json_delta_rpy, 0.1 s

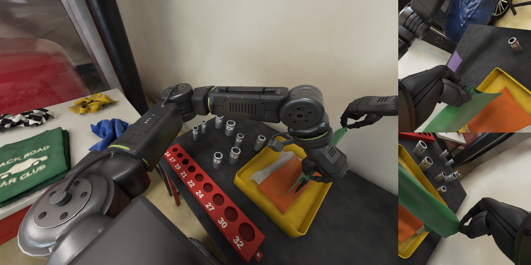R 640 -138 249, 33 -8 -94, 25 97 0, 0, tips 12 33 104, 14 46 105, 6 38 54, -9 36 48, -18 35 44. L 428 -84 197, 25 -7 -96, 26 97 0, 0, tips 12 -31 104, 14 -44 104, 6 -38 53, -9 -36 47, -18 -35 42. Base. Head 36 44. Camera 121 48 515, 58 43 -69, 59 -81 0

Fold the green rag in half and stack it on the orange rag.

{}
